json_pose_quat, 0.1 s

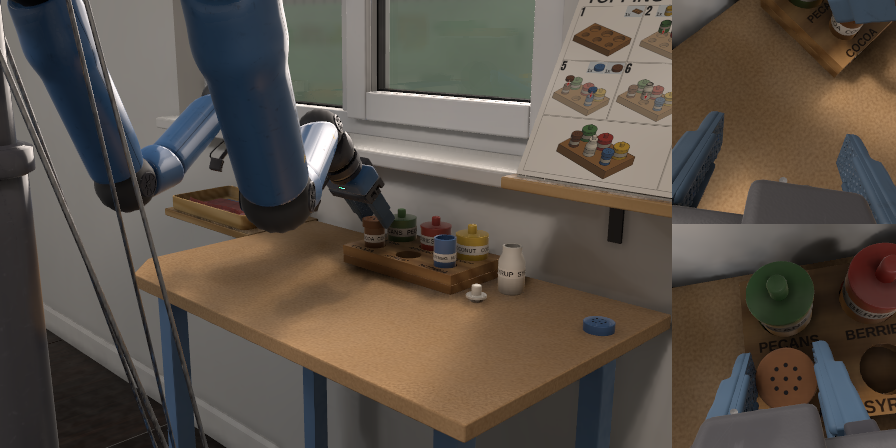R 633 104 90, 63 1 -78, 1 -100 -1, 44. L 580 279 123, 36 -50 -79, -82 -58 -1, 88. Base. Camera -406 -889 447, 66 70 -25, 72 -69 -1
{"right": {"position": [0.633, 0.104, 0.090], "rotation": [0.005, -0.943, -0.001, -0.333], "gripper": 0.044}, "left": {"position": [0.580, 0.279, 0.123], "rotation": [0.148, 0.839, -0.435, 0.291], "gripper": 0.088}, "base": [0.000, 0.000, 0.000]}

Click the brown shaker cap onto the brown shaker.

{"right": {"position": [0.634, 0.105, 0.093], "gripper": 0.034}, "left": {"position": [0.580, 0.279, 0.122]}}
